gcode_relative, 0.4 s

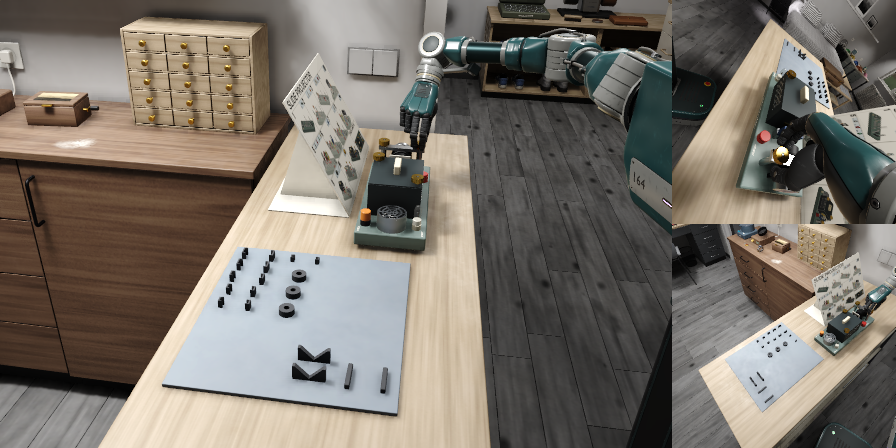R 287 -622 124, 2 0 -100, 49 87 1, 32, tips 15 23 125, 24 70 125, 6 70 125, -10 40 66, -22 39 59. Base. Camera 672 781 695, -11 -87 -49, -99 12 2

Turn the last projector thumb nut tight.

G91 G1 X0.0 Y0.0 Z0.0 A0.0 B0.0 C0.0 S19.2
M100 (thumb) 0.2 6.1 0.0
M100 (index) 0.0 -5.3 0.0
M100 (middle) 0.0 0.3 0.3
